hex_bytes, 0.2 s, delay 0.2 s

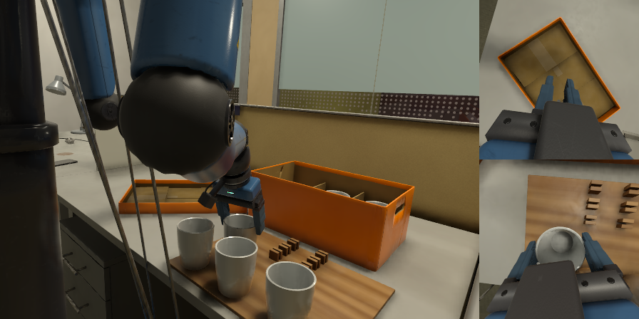R 21 292 657, 17 93 33, 89 0 -46, 79. L -193 181 1021, -40 86 30, 59 0 81, 22. Base. Camera 387, 1 21 98, 100 -5 0

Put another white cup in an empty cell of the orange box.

89C7FF67E80080080043C800800800800800800C2F800800800
